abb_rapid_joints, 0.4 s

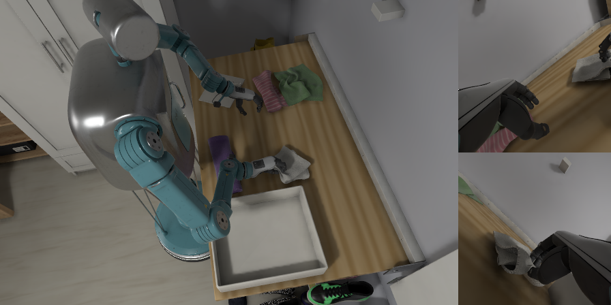R joints 30 33 -86 97 -48 -69 107, 447 -132 823, 58 0 -82, 82 0 58, 6, tips 9 38 123, 22 57 124, 4 60 125. L joints 31 47 -71 124 -6 -64 80, 403 134 892, 20 -15 -97, -97 8 -21, 44, tips 15 -17 124, 21 -76 125, 4 -77 125. Torso joints 388. Base. Camera 252 -715 1915, 2 55 -84, 98 -19 -11
T_ROB_R: MoveAbsJ [30.5,33.3,-86.3,96.6,-47.5,-69.1,106.9], vmax, fine, tool0;
T_ROB_R: g_MoveTo 5.6;
T_ROB_R: Set_thumb [9.4,38.2,123.0];
T_ROB_R: Set_index [21.8,57.1,124.0];
T_ROB_R: Set_middle [4.3,60.5,125.5];
T_ROB_L: MoveAbsJ [31.3,47.2,-71.2,124.2,-5.8,-64.2,80.2], vmax, fine, tool0;
T_ROB_L: g_MoveTo 44.3;
T_ROB_L: Set_thumb [14.9,-17.3,124.3];
T_ROB_L: Set_index [21.3,-76.4,125.2];
T_ROB_L: Set_middle [4.0,-76.9,125.4];
Set_torso [388.4];
Set_base [0.0,0.0,0.0];

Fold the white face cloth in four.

T_ROB_R: MoveAbsJ [28.4,32.4,-87.0,94.2,-51.1,-69.5,109.6], vmax, fine, tool0;
T_ROB_R: g_MoveTo 0.0;
T_ROB_R: Set_thumb [17.2,54.1,117.2];
T_ROB_R: Set_index [20.8,48.1,120.4];
T_ROB_R: Set_middle [4.4,54.0,122.8];
T_ROB_L: g_MoveTo 44.6;
T_ROB_L: Set_thumb [15.0,-17.1,124.3];
T_ROB_L: Set_index [21.2,-76.2,125.2];
T_ROB_L: Set_middle [4.0,-77.2,125.3];
Set_base [-0.1,0.0,0.0];
